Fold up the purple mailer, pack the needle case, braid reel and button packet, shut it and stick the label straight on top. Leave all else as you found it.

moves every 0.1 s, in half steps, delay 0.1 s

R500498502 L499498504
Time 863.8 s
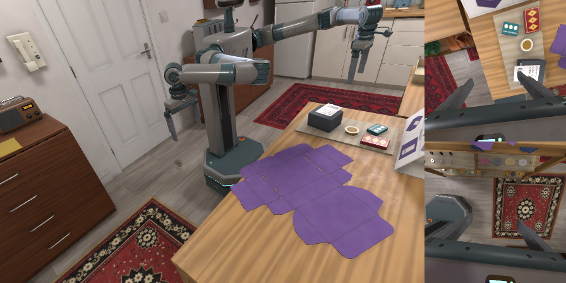C536 R455635464500600500429500429128e536582484 L661620522500600500429500429128e654565607

R500492502 L499492504
R500478502e504484503 L500478502e497484493
R499458504e504464503 L500460502e497466493
R499442504e504448503 L500442502e497448493
R499436504e504442503 L499436504e497442493
R500438502e504444503 L499438504e497442495
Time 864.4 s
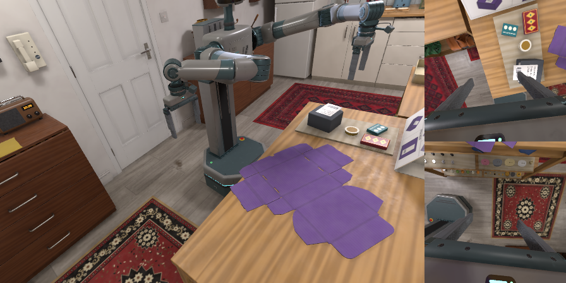C536 R455630464500600500429500429128e536577484 L661615522500600500429500429128e654560607

R500450502e504454503 L499450504e499452496
R500468502
hold
hold
hold
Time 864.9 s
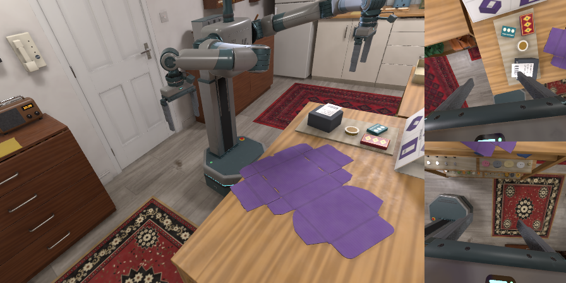C536 R455621464500600500429500429128e536569484 L661607523500600500429500429128e654551607

hold
hold
L499496504
B500498500
B501493501
R500498502 B501486502
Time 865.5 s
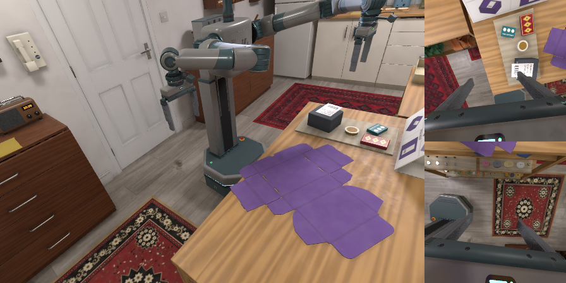C536 R455621464500600500429500429128e535569484 L661607522500600500429500429128e654551607

B502479502
B502471503
B503464504
B504457505
B504451505
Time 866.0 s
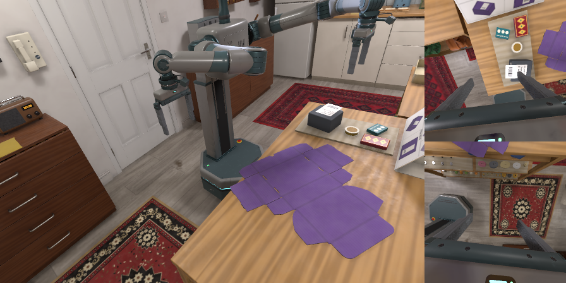C536 R449621454500600500430500429128e529569475 L655607515500600500430500429128e646551599

B505445506
B505441507
B506436507
B506433507
B506429508
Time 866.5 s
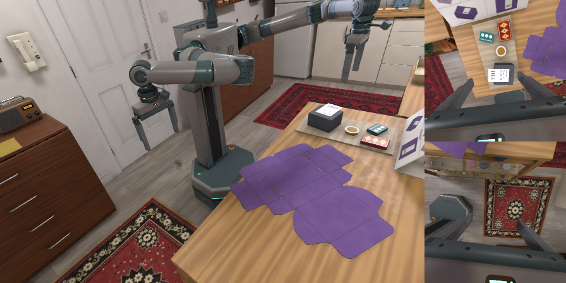C536 R435621430500600500432500427128e514569453 L638607496500600500432500427128e628551580

B506427508
B506426508
B506426508
B506426508
B507426508
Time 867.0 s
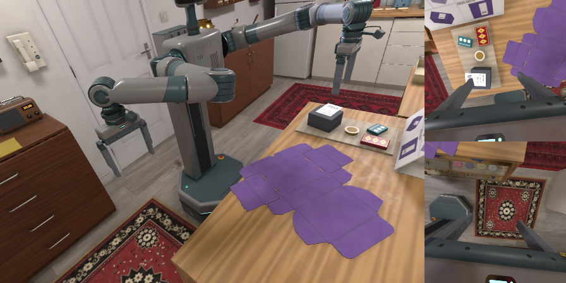C536 R417621402500600500433500425128e494569424 L620606473500600500433500425128e605551554

B507428508
B506431508
B505433506
B506436508
B505442506
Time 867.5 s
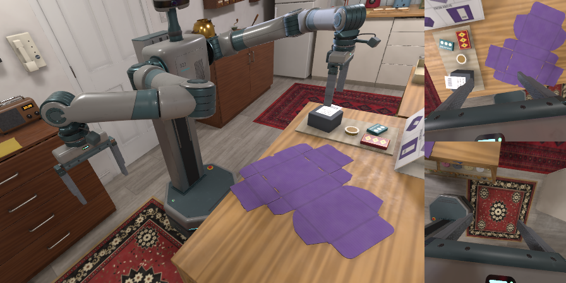C536 R402618371499600499436499423128e476569395 L602607449499600499436499423128e583551528

B504447504
B504454505
B503462506
B503470505
B502476503
